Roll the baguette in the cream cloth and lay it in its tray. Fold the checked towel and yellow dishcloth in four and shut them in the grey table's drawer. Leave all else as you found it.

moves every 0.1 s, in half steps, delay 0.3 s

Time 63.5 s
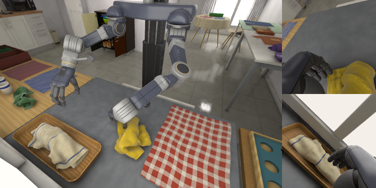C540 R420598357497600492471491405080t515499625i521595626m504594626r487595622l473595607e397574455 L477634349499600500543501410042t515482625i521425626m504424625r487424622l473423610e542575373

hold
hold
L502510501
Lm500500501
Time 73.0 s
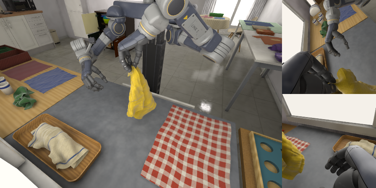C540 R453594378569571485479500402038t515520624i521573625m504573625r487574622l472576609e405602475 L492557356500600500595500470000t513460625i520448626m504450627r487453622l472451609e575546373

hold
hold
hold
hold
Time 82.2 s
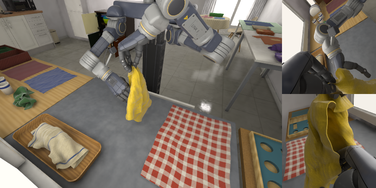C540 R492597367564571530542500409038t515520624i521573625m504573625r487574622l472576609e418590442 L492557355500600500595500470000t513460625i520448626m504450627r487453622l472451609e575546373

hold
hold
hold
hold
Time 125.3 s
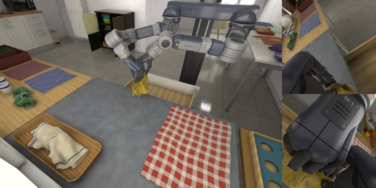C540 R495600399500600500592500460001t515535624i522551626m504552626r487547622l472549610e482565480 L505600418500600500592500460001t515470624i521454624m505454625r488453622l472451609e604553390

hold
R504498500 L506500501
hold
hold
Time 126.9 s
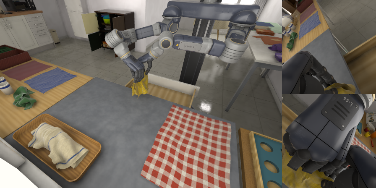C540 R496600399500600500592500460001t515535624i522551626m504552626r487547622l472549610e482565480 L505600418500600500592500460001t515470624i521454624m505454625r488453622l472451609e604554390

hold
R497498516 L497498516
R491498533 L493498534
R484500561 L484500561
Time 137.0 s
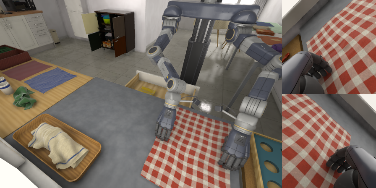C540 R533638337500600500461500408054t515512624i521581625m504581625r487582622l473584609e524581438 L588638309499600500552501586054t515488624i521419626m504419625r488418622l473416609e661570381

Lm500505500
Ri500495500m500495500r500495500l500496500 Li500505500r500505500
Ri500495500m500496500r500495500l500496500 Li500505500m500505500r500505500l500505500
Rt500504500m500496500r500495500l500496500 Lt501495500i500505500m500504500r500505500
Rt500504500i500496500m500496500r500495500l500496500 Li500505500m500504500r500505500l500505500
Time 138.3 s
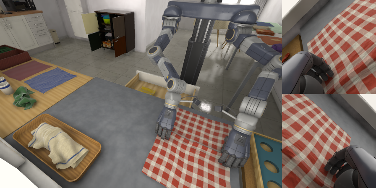C540 R533638337500600500461500408035t514519624i521569625m504569625r488566622l473572609e524581438 L588638309499600500552501586035t515481624i521430626m504431625r488433622l473431609e661570381

Rt500506500i500496500m500496500r500494500l500495500 Lt501494500i500506500m500504500r500505500l500505500
Rt500506500i500496500m500495500r500494500l499495500 Lt500494500i500506500m500504501r500505500l500505500
Rt500506500i500496500m500495500r500494500l499495500 Lt500493500i500506500m500504501r500505500l500505500
Rt500506500i500496500m500495500r500494500l500494500 Lt500493500i500507500m500505500r500505500l500505500
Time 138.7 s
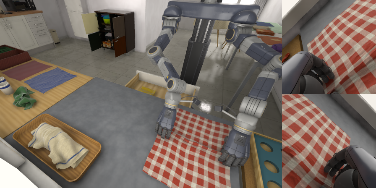C540 R533638337500600500461500408027t515522624i521564625m504564625r488558622l473566609e524581438 L588637309499600500552501586025t515477625i521437626m504436625r488439622l473437609e661570381

Rt501507500i500496500m500495500r500494499l500494500 L500514504t500493500i500507500m500506500r500505500l500505500
Rt501507500i500496500m500495500l500494500 Lt500492499i500508499m500506499r500505500l500505500
Rt501507500i500496500m500495500l500494500 Lt500496499i499503499m500506500r500505500l500506500
Rt500507500i500495500m500495500r500499500l500494500 Lm500506500r500505500
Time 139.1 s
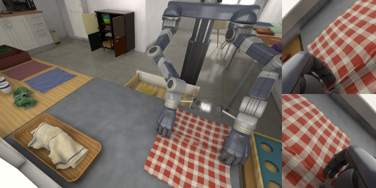C540 R533637337500600500461500408017t514527625i521560625m504559625r487551622l472560609e524581438 L588637309499600500552501586014t515472625i521443626m504441626r488446622l472443609e661570381

Rt500507499i500495500m500495500l500495500 Lm500505500
Rt500503499i500495500m500495500 Lm500505500
Ri500495499m500494499 Lt501490498i500504499m500501499
Ri500494499 Lt502482495i500508497m500502498
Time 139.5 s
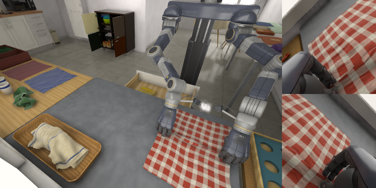C540 R533637337500600500461500408007t515532625i521555625m504553625r487547621l472552610e524581438 L588638309500600500552500586003t514468625i521451625m504449625r488452622l472450610e661570381

Rt501510498i500498499m500499499 Lt503476492i499511495m500503497
Rt501518495i499495498m500498498
Rt502525492i499492496m501496497
Rt502523492i499491496m501494497 Lm501505498
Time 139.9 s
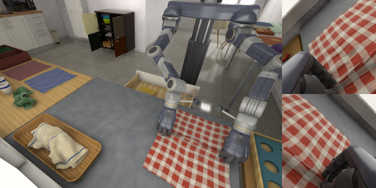C540 R533637337500600500461500408004t515531625i521550625m504549626r487547621l472549610e524581438 L588638309500600500552500586001t514468624i521453625m504450625r488453622l472451609e661570381

Ri499490496
hold
hold
hold
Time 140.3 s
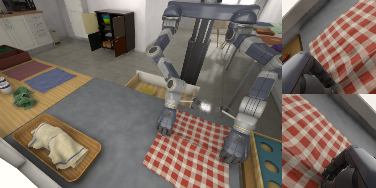C540 R533637337500600500461500408000t515535625i522550625m504550625r487547621l472549610e524581438 L588638309500600500552500586000t513466624i518452625m504450625r488453622l472451609e661570381

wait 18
R498504504 L502504505
R498494504 L499494506
R498472504t502522492 L498474505
R500444504 L498444505t504479493
R500418504e485466493 L499416506e509458495
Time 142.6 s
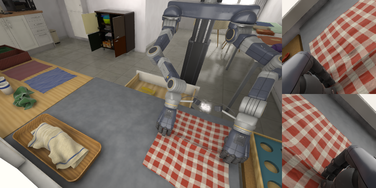C540 R533637337500600500461500408000t515535625i522550625m504550625r487547621l472549610e524581438 L588638309500600500552500586000t513466624i518452625m504450625r488453622l472451609e661570381

R500402504e487456490 L499402506e507450494
R498394504e490452489 L498394504i502513495m500504498e502448496
R498394504e494450489 L498392504e500448496
R498392504 L498392504e497450497
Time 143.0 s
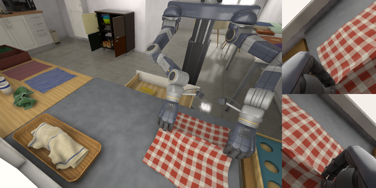C540 R533624337500600500461500408000t515536625i522551625m504551626r487547621l472549610e521578438 L588624310500600500552500586000t513465624i517451625m504452624r488453622l472451609e663564380

R498390504 L497390503t503479492
R498394504 L496392505
R494400504 L494398504e479452497
R493418506 L492418503e480456500
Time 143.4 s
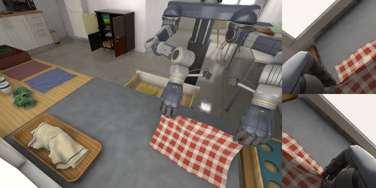C540 R533601337500600500461500408000t515536625i522551625m504551626r487547621l472549610e518567436 L588601310500600500552500586000t515465624i520451625m504453624r488454622l472451609e665553380

R494442504 L494442504
R497466503 L496466505
R498486504
L499498502
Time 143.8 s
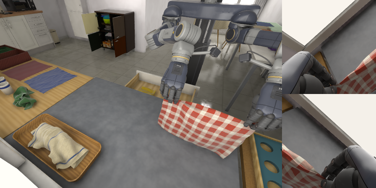C540 R532581337500600500461500408000t515536625i522551625m504551626r487547621l472549610e520556434 L586581310500600500552500586000t515465624i520451625m504453624r488454622l472451609e662542380

hold
hold
hold
L500498504
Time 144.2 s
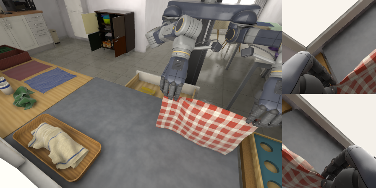C540 R532578337500600500461501408000t515536625i522551625m504551626r487547621l472549610e520553433 L586578310500600500552500586000t515465624i520451625m504453624r488454622l472451609e662540380

R498500505 L498498505
R497500507 L497498507
hold
hold
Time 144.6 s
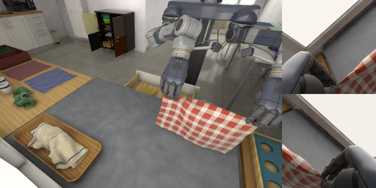C540 R532578337500600500461500408000t515536625i522551625m504551626r487547621l472549610e520553433 L586579310500600500552500586000t515465624i520451625m504453624r488454622l472451609e662540380

hold
hold
hold
hold
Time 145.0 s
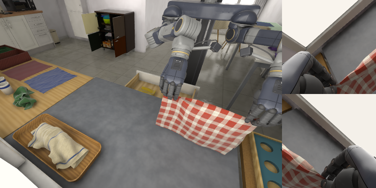C540 R531578338500600500461500408000t515536625i522551625m504551626r487547621l472549610e520553433 L586579311500600500552500586000t515465624i520451625m504453624r488454622l472451609e662540380

hold
hold
hold
hold
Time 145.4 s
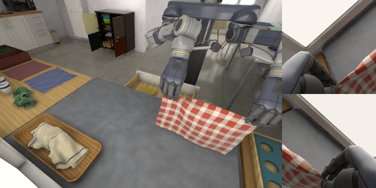C540 R532578338500600500461500408000t515536625i522551625m504551626r487547621l472549610e520553433 L586579310500600500552500586000t515465624i520451625m504453624r488454622l472451609e662540380

hold
hold
hold
hold
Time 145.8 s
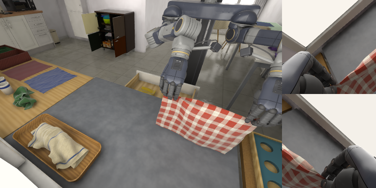C540 R532578338500600500461500408000t515536625i522551625m504551626r487547621l472549610e520553433 L586579310500600500552500586000t515465624i520451625m504453624r488453622l472451609e662540380

hold
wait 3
R494504493 L494502493
R490510484497500501500 L490510482497500501500
R489526482495500502500 L487526481495500502500
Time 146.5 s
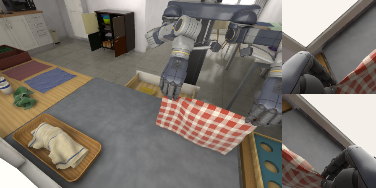C540 R532578338500600500461500408000t515536625i522551625m504551626r487547621l472549610e520553433 L586579310500600500552500586000t515465624i520451625m504453624r488454622l472451609e662540380

R491542487491500505500 L490542484491500505500
R499554506488502508500 L501554503489500506500e525530503
R510560526486502507500e459556528 L513558525486500507500e549528509
R520560544487500505500e456560535 L520558544486500507500
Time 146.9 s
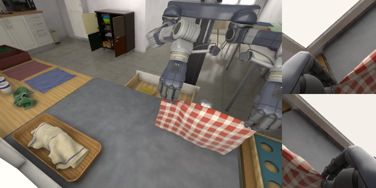C540 R530581334499600499461499408000t515536625i522551625m504551626r487547621l472549610e521554433 L584582307499600499552502586000t515465624i520451625m504453624r488454622l472451609e659543379

R524558553489498504500e462558535 L524556553489500506500
R525558555491500505500e471554535 L525556555491500505500
R526556554491500505500e478552534 L525556555491500505500
R527554556489500504500e483552534 L527554556491500505500
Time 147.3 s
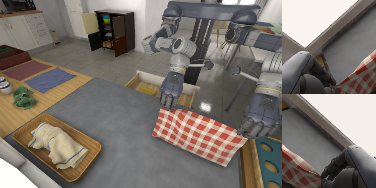C540 R532594338494599489461488409000t515536625i522551625m504551626r487547621l472549610e514566438 L586594310494599489551512585000t515465624i520451625m504453624r488454622l472451609e669549381

R528552559489500504500e484550536 L528552559491500505500
R529550562491500505500e489546534 L527550561489500504500
R529548562491500505500e493546534 L529548562489500504500
R529546562491500505500e495544535 L531546562489500504500
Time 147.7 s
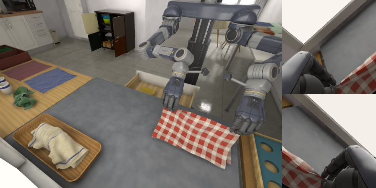C540 R537607349491598482461479410000t515536625i522551625m504551626r487547621l472549610e508578447 L592607322491598482551520584000t515465624i520451625m504453624r488454622l472451609e682556386

R529546562491500505500t502522492e500542535 L529546562489500504500
R530544560491500505500e502540534 L528544559491500505500
R527540556491500505500e504536530 L525540555492500503500
R522536549494500504500m500493497 L523534550494500504500
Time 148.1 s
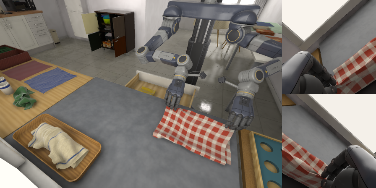C540 R544617362487596474462471412000t515536625i522551625m504551626r487547621l472549610e506588455 L598618334487596474550529582000t515465624i520451625m504453624r488454622l472451609e692568396

R520532544497500503500i498489495 L521530545495500502500
R519528541497500503500 L520528542496500500500
R521526540495500502500 L519528540496500500500
R518526539e503518517 L518526539497500503500
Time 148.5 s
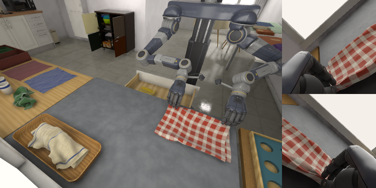C540 R550626373484593468464464414000t515536625i522551626m504551626r487547621l472549610e506596462 L604626346483593469548535580000t515465624i520451625m504453624r488454622l472451609e700582409

R517524536497500501500e502512514 L515522535497502503500
R512518527 L513518525
R508512517499500502500 L507512519
R503506508
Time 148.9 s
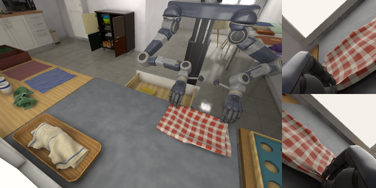C540 R554632382482592465464461415000t515536625i521551625m503551626r487547621l472549610e507601467 L608632354482592465548539579000t515465624i520451625m504453624r488454622l472451609e703590422

L500500504
hold
hold
hold
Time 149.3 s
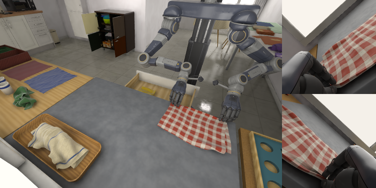C540 R556635385481592464464460416000t515536625i521551625m503551626r487547621l472549610e508603468 L610635358481592465548540578000t515464624i520451625m504453624r488454622l472451609e704592428

hold
L500498500
hold
R499498502
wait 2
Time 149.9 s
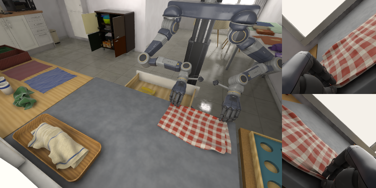C540 R556635385481592465464460416000t515536625i521551625m503551626r487547621l472549610e508603468 L610635358481592465548540578000t515464624i520451625m504453624r488454622l472451609e705592428

hold
Rt502518493i500492497m501496497r500503501l499503500 Lt502483494i500509496m500500499r499497500l499497500
Rt501502498i500507501m500509500r500510501l497513502 Lt501498498i502491502m500488502r499486502l497489502
Rt500484500i500523501m500522501r499527502l498526501 Lt500516500i501477501m500476502r498468502l498476502
Rt500477500i500525500m500527501r500529501l500527500 Lt500523500i500471501m500473502r499471500l501470500
Rt500477500m501519499r501519499 Li500476499m500482500r501481498
Rt500488500i500512499m501511499r501508498l501509499 Li500486498m500487499r502492498
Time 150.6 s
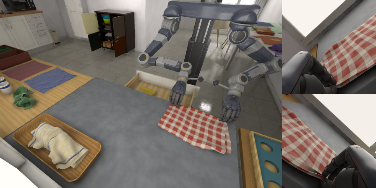C540 R556635385481592465464460416002t515537624i521554626m504555626r487553622l470556611e508603468 L610635358481592465548540578001t515464624i521450626m504447625r487446623l470444611e705592428

Rt500491500m500504499r500505498l502505499 L499502502498498499500t500509500i500494499l501496499
Rt500492501 L499502502t500509501
Rt500491501i500501500r500503500 L501502503500500500500t500509500
Rt500491501 Lt501509501
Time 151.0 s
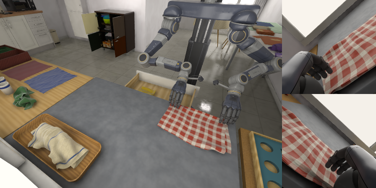C540 R556635385481592464464460416046t515518624i521578626m504579626r488577622l471580610e508603468 L610635358481592464548540578045t515482624i521421626m504422625r487420622l472418610e705592428

R501504503t500490500 Lt501510500
L499504502
Rt500490500 Lt501510500
Lt501510501
Rt500491500
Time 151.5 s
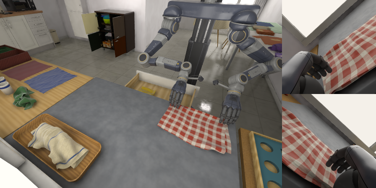C540 R556634385481592464464460416050t515516624i521581626m504580625r488581622l473582609e508603468 L610634358482592464548540578050t515484624i521420625m504419625r488419622l472417610e705592428

Rt500490500 Lt501510501
Le496516514
Le487538534
Lt501511500e478554549
Le469558554
Le465556554
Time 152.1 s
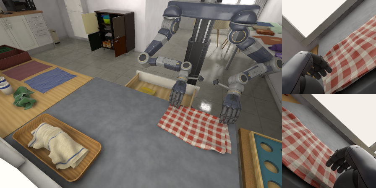C540 R556634385481592464464460416052t515514624i521581626m504580625r488581622l473583609e508603468 L610634358482592464548540578050t515485624i521420625m504419625r488419622l472417610e704593428

Lt501511500e461554553
Rt499491501 L501506503t501511500e462546546
R502502505 L502502505
R504494511 L505494509e505496502
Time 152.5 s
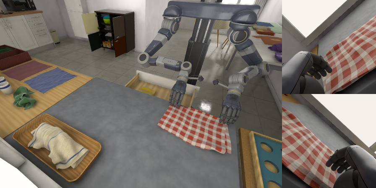C540 R556634385481592464464460416052t515513624i521581626m504580625r488581622l473583609e508603468 L610634358481591464548540578052t515486624i521420625m504419625r488419622l472417610e699604438

R507474514 L506474511e524478487
R508452512500496500500t500500499 L504450511500504500500t500496500e525472474
R511438505502488501500t501507500 L494438504502512496500t500492500e527458446
R515438496505476502500t501508500 L476438494503524493500t499491500e529438412
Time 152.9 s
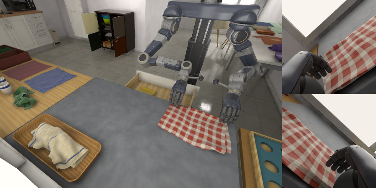C540 R557633386481592465464460415059t514506625i521581626m504580625r488581622l473583609e508603468 L610633359482592465548540578061t516495624i521420625m504419625r488419622l472417610e695608444

R522454486512462503500 L454454481503540488500e527406378
R528474477515454505500 L441476471505550485500
R529488474514452504500 L435488468507554485500t500499500
R530496476514454502500 L433494468507552485500e465382383
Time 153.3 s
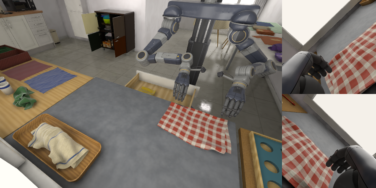C540 R560621386485593466477463410054t515511625i521581626m504580625r488581622l473583609e506598465 L607621359481593469560536572054t515488624i521420625m504419625r488419622l472417610e701599432

R530502476514454502500 L434500466507552485500e442430406
R533508475514450502500 L432504465507556485500e423468419
R534512474516448503500 L428510465507558485500e407502429
R535518472516446503500 L427516467507560484500e386514433
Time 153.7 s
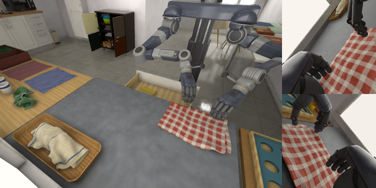C540 R567619381493596473511474404053t515513625i521581626m504580625r488581622l473583609e501589461 L593619352483597481587524543052t515487624i521420625m504419625r488419622l472417610e699572403

R532524473516444503500 L432524471507560484500
R529530476516444503500 L435528473505556485500
R525538478516446503500 L445540477504550486500
R522550481516446503500 L454550481504544486500
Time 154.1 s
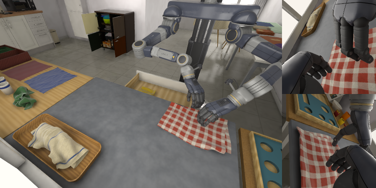C540 R575622375499599484549487414053t515513625i521581626m504580625r488581622l473583609e499578455 L578622344490599493599511502052t515487624i521420625m504419625r488419622l472417610e679569387

R518552489514454502500 L468552488504532491500
R512550497508468501500 L482548492502520495500
R505538502504482502500 L495538496499510497500
R501522503 L499520502
